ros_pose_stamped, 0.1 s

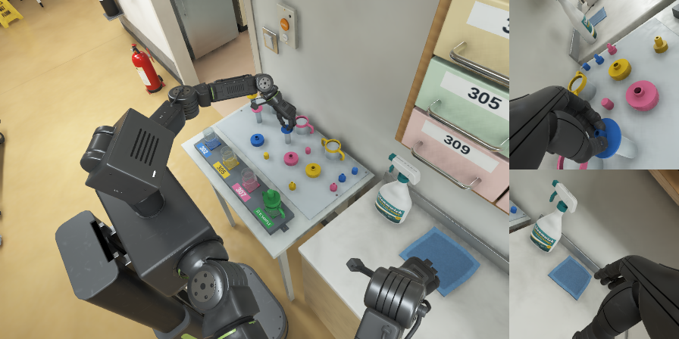R 376 -426 314, 0 0 -100, 100 0 0, 81, tips 13 -10 103, 18 89 104, 3 90 105, -11 90 102, -24 88 86. L 611 236 93, 0 0 -100, -33 94 0, 4, tips 13 -30 103, 20 -48 105, 5 -46 105, -8 -33 51, -18 -33 46. Base. Camera 101 -452 1009, 26 54 -80, 79 -60 -15
right_pose: {position: {x: 0.3761, y: -0.4261, z: 0.3135}, orientation: {x: -0.707, y: -0.707, z: 0.000, w: 0.001}}
right_gripper: {position: 0.0806}
right_thumb: {thumb_x: 0.0125, thumb_y: -0.0103, thumb_z: 0.1033}
right_index: {index_x: 0.0178, index_y: 0.0890, index_z: 0.1043}
right_middle: {middle_x: 0.0033, middle_y: 0.0896, middle_z: 0.1053}
right_ring: {ring_x: -0.0105, ring_y: 0.0899, ring_z: 0.1022}
right_little: {little_x: -0.0237, little_y: 0.0878, little_z: 0.0858}
left_pose: {position: {x: 0.6113, y: 0.2363, z: 0.0933}, orientation: {x: -0.168, y: 0.986, z: 0.000, w: 0.001}}
left_gripper: {position: 0.0044}
left_thumb: {thumb_x: 0.0128, thumb_y: -0.0302, thumb_z: 0.1034}
left_index: {index_x: 0.0196, index_y: -0.0480, index_z: 0.1048}
left_middle: {middle_x: 0.0052, middle_y: -0.0465, middle_z: 0.1046}
left_ring: {ring_x: -0.0080, ring_y: -0.0335, ring_z: 0.0514}
left_little: {little_x: -0.0176, little_y: -0.0332, little_z: 0.0464}
base: {forward: 0.0000, left: 0.0000, turn_left: 0.000}

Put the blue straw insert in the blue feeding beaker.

right_pose: {position: {x: 0.3759, y: -0.4261, z: 0.3136}, orientation: {x: -0.707, y: -0.707, z: 0.000, w: 0.001}}
left_pose: {position: {x: 0.6115, y: 0.2363, z: 0.0967}, orientation: {x: -0.169, y: 0.986, z: 0.000, w: 0.001}}
left_gripper: {position: 0.0000}
left_thumb: {thumb_x: 0.0138, thumb_y: -0.0379, thumb_z: 0.1013}
left_index: {index_x: 0.0185, index_y: -0.0427, index_z: 0.1030}
left_middle: {middle_x: 0.0050, middle_y: -0.0423, middle_z: 0.1024}
left_ring: {ring_x: -0.0081, ring_y: -0.0336, ring_z: 0.0501}
left_little: {little_x: -0.0174, little_y: -0.0332, little_z: 0.0457}
base: {forward: 0.0000, left: 0.0002, turn_left: 0.000}
